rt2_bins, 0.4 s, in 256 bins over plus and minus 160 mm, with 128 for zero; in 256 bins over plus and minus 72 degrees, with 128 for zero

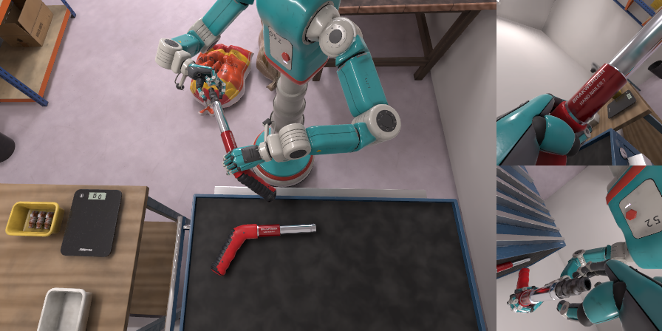R 337 11 1097, 43 90 0, -88 42 -22, 31, tips 10 10 82, 16 51 83, 4 51 83, -7 26 44, -14 26 39. L 423 169 1080, 46 -36 -81, -75 34 -57, 0, tips 9 -25 79, 13 -36 80, 3 -34 79, -8 -34 77, -18 -45 72. Camera 516 388 1685, -18 -28 -94, -73 68 -6

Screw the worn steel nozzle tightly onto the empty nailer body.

0 128 128 128 84 54 145 131 128 128 128 128 128 128 128 128 128 128 128 128 128 128 128 128 128 128 128 128 128 255 128 128 128 128 128 128 128 128 128 128 128 128 128 128 128
